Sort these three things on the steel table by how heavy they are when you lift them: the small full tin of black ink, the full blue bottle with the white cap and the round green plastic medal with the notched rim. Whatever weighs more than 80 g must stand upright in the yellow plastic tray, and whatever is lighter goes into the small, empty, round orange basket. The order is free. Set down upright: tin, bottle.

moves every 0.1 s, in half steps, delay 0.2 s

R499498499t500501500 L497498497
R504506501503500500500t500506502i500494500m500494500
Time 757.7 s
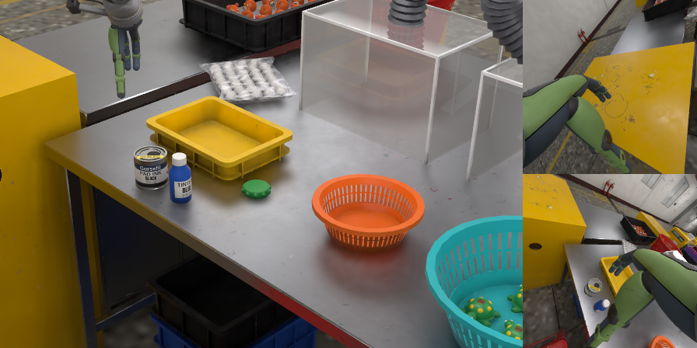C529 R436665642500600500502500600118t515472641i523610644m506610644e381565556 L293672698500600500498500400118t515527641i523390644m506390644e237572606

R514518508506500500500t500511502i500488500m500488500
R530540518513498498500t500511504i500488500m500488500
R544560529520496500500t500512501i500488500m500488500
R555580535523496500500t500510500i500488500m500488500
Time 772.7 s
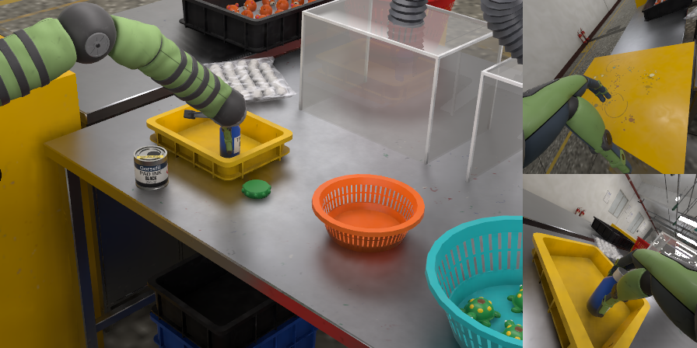C529 R485728698503593537509462592041t515515647i523574644m506568643e426629604 L293672698500600500498500400118t515527641i523390644m506390644e237572606

hold
hold
hold
Rt501507501i499493499m500499500
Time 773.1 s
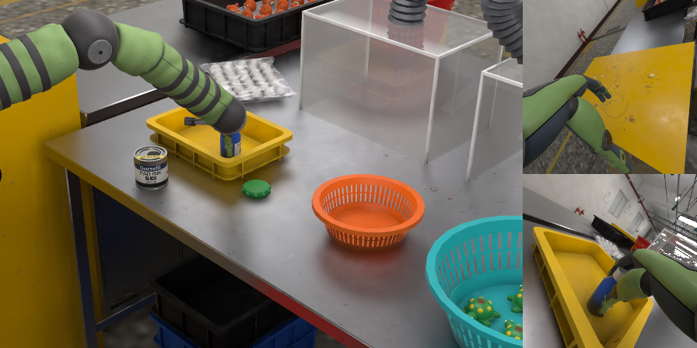C529 R485731698503593538509462592041t515515647i523574644m506568643e426631605 L293672698500600500498500400118t515527641i523390644m506390644e237572606

Rt500499500i500499500m500499500
Ri500501500m500501500
Rt500499500i500502500m500502500
Rt500499500i500502500m500503500
Rt500498500i500502500m500503500
Rt500489498i500508499m500509500
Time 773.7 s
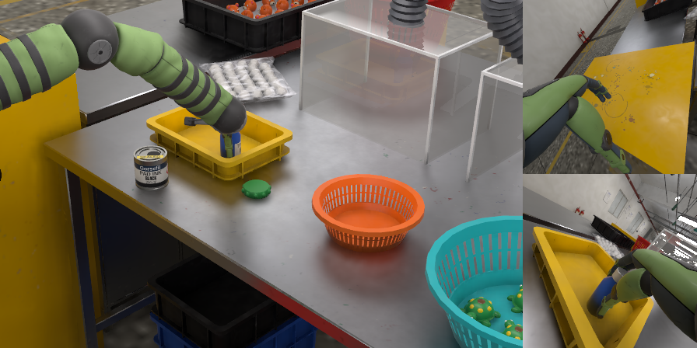C529 R485731698503593538509462592045t515513647i523576644m506570643e426631605 L293672698500600500498500400118t515527641i523390644m506390644e237572606

Rt500489498
Ri500504500
Ri500498500m500503500
Ri500496500m500501501
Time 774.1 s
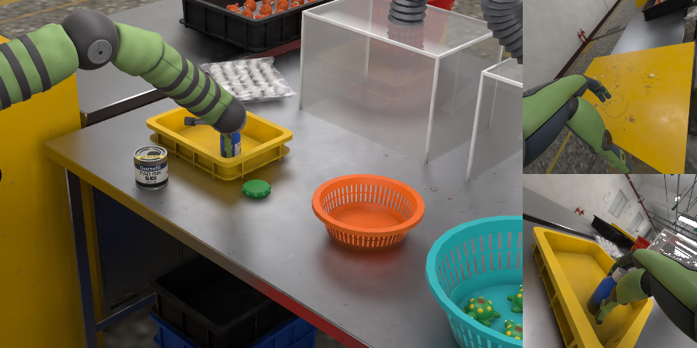C529 R485731698503593538509462592065t515502645i523584644m506579643e426631605 L293672698500600500498500400118t515527641i523390644m506390644e237572606

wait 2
R497478497t500494499i500506500m500506500
R493454496t500489498i500512500m500512500
R484420490499498499500t500486500i500516500m500516500
R470398485497496500500t500485499i500515500m500516500
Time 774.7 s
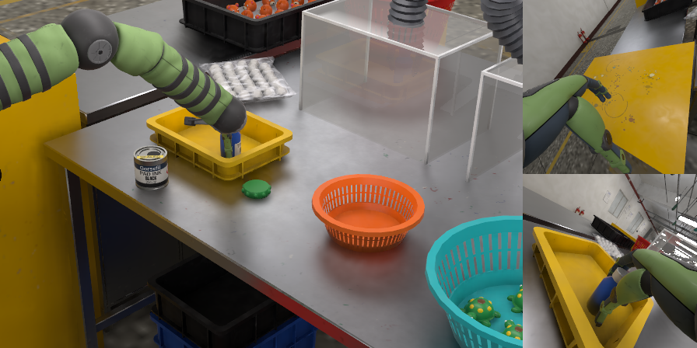C529 R485731698503593538509462592066t515500645i523581644m506581644e426631605 L293672698500600500498500400118t515527641i523390644m506390644e237572606

R447394471494490500500t500489499
R423406458493484499500t500491498
R403432447492480500500
R389456441492478500500
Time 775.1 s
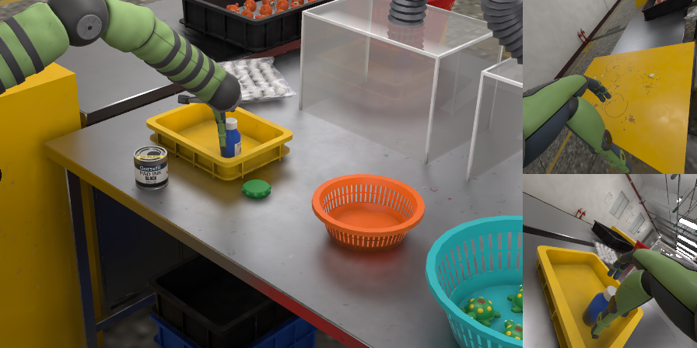C529 R479714695502593536506464593104t515482644i523601644m506601644e421612600 L293672698500600500498500400118t515527641i523390644m506390644e237572606

R381480439490476501500
R378494436490476501500t500501499
R382510437492478500500
R392524441492480500500
